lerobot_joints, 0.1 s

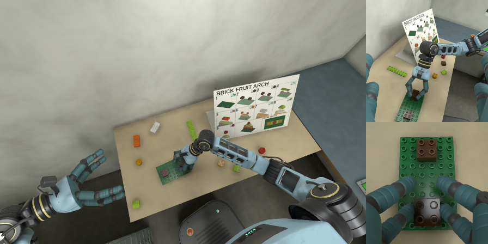R joints 18 18 -34 97 -130 77 -137, 449 -14 846, 8 57 -82, 99 -14 0, 20, tips 19 -18 131, 19 18 131, -19 21 132, -19 -21 132. L joints 33 53 -6 102 -52 85 -130, 449 195 1213, 3 -96 -27, -98 -9 20, 112, tips 19 66 131, 19 -66 131, -19 -66 131, -19 66 131. Torso joints 747. Base. Camera 256 61 1708, 39 -22 -89, -54 -84 -3
{"right_j1.pos": 18.2, "right_j2.pos": 18.0, "right_j3.pos": -34.1, "right_j4.pos": 97.2, "right_j5.pos": -129.6, "right_j6.pos": 77.3, "right_j7.pos": -136.6, "right_grip.pos": 18, "right_thumb_x.pos": 18.6, "right_thumb_y.pos": -18.3, "right_thumb_z.pos": 131.5, "right_index_x.pos": 18.6, "right_index_y.pos": 17.8, "right_index_z.pos": 131.0, "right_middle_x.pos": -18.6, "right_middle_y.pos": 20.7, "right_middle_z.pos": 131.6, "right_ring_x.pos": -18.6, "right_ring_y.pos": -21.1, "right_ring_z.pos": 131.7, "left_j1.pos": 33.4, "left_j2.pos": 52.7, "left_j3.pos": -5.6, "left_j4.pos": 102.1, "left_j5.pos": -52.1, "left_j6.pos": 85.2, "left_j7.pos": -129.6, "left_grip.pos": 100, "left_thumb_x.pos": 18.6, "left_thumb_y.pos": 66.1, "left_thumb_z.pos": 131.0, "left_index_x.pos": 18.6, "left_index_y.pos": -66.2, "left_index_z.pos": 131.0, "left_middle_x.pos": -18.6, "left_middle_y.pos": -66.2, "left_middle_z.pos": 131.0, "left_ring_x.pos": -18.6, "left_ring_y.pos": 66.2, "left_ring_z.pos": 131.0, "t1.pos": 746.6, "forward.pos": 0.0, "left.pos": 0.0, "turn_left.pos": 0.0}

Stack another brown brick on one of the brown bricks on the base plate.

{"right_j1.pos": 17.9, "right_j2.pos": 17.9, "right_j3.pos": -34.1, "right_j4.pos": 96.9, "right_j5.pos": -129.9, "right_j6.pos": 76.8, "right_j7.pos": -136.4, "right_grip.pos": 18, "right_thumb_x.pos": 18.6, "right_thumb_y.pos": -18.5, "right_thumb_z.pos": 131.5, "right_index_x.pos": 18.6, "right_index_y.pos": 18.3, "right_index_z.pos": 131.6, "right_middle_x.pos": -18.6, "right_middle_y.pos": -4.3, "right_middle_z.pos": 120.6, "right_ring_x.pos": -18.6, "right_ring_y.pos": 4.9, "right_ring_z.pos": 120.7, "left_j1.pos": 33.4, "left_j2.pos": 52.7, "left_j3.pos": -5.6, "left_j4.pos": 102.1, "left_j5.pos": -52.1, "left_j6.pos": 85.2, "left_j7.pos": -129.6, "left_grip.pos": 100, "left_thumb_x.pos": 18.6, "left_thumb_y.pos": 66.1, "left_thumb_z.pos": 131.0, "left_index_x.pos": 18.6, "left_index_y.pos": -66.2, "left_index_z.pos": 131.0, "left_middle_x.pos": -18.6, "left_middle_y.pos": -66.2, "left_middle_z.pos": 131.0, "left_ring_x.pos": -18.6, "left_ring_y.pos": 66.2, "left_ring_z.pos": 131.0, "t1.pos": 746.6, "forward.pos": 0.0, "left.pos": 0.0, "turn_left.pos": 0.0}
